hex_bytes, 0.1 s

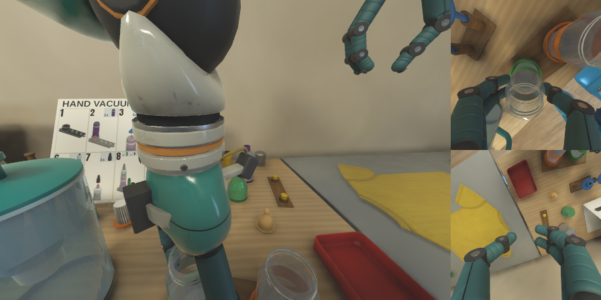R 248 -46 273, 0 100 1, -96 0 27, 30, tips 0 -24 145, 12 23 147, -12 23 147. L -35 191 108, -3 100 2, 60 4 -80, 49, tips 0 33 145, 12 -33 146, -12 -33 147. Base. Head -5 21. Camera 1062, 0 35 94, 100 0 0

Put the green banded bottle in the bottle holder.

800800800800800800C358008008008008008008008008008007FF7F38008008009D880087A81A8007B280D8007B280D800800800800800
